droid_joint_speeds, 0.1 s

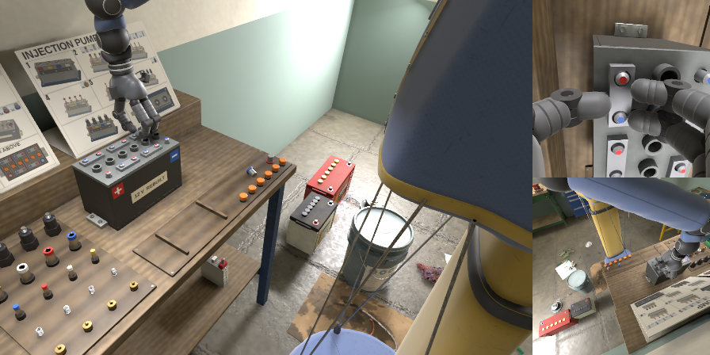R joints 91 13 -115 74 -70 17 -21, 832 -5 986, -18 2 -98, -98 12 18, 15, tips 0 -20 158, 15 17 160, -15 17 160. Torso joints 914. Base. Camera 167 704 1565, 28 -74 -61, -91 -41 9

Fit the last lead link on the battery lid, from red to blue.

[0.00, 0.00, 0.00, 0.00, 0.00, 0.00, 0.00, 1.00, 0.000, -0.014, 0.006, 0.000, 0.009, 0.004, 0.000, 0.010, 0.004, 0.000, 0.000, 0.000, 0.00]
